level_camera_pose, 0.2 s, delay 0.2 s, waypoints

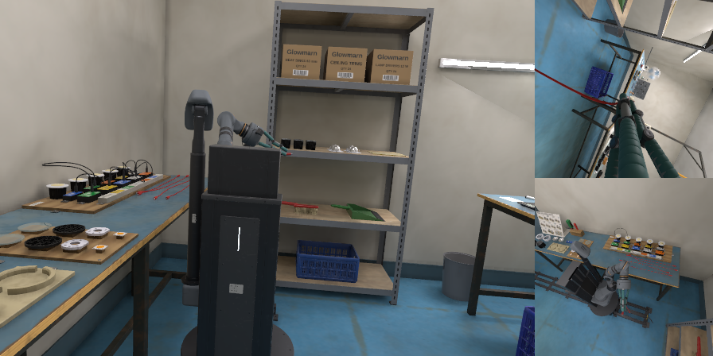R 86 147 1727, 89 42 18, 4 -46 89, 10. Base. Camera 1124, 1 16 99, 100 -6 0
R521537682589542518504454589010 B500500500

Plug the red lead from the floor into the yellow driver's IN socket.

R521528682589542518504454589000
